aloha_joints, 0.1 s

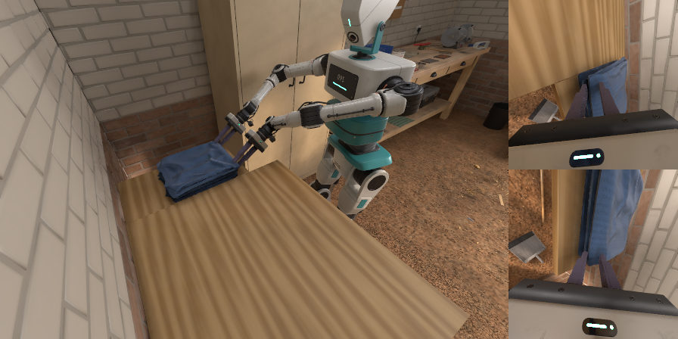R joints 66 54 -93 87 -157 20 -27, 669 -278 67, 80 23 -56, 54 16 83, 29. L joints 80 -17 -121 61 -142 79 27, 608 -63 67, 80 23 -55, 53 16 83, 29. Torso joints 391. Base. Camera 735 837 743, -18 -76 -63, -96 27 -5
[1.393, -0.305, -2.111, 1.058, -2.485, 1.375, 0.479, 0.22, 1.151, 0.947, -1.626, 1.512, -2.739, 0.352, -0.478, 0.22, 0.391, 0.000, 0.000, 0.000]

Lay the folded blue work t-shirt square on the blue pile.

[1.401, -0.308, -2.107, 1.102, -2.483, 1.413, 0.501, 0.22, 1.089, 0.988, -1.548, 1.568, -2.730, 0.374, -0.526, 0.22, 0.391, 0.000, 0.000, 0.000]
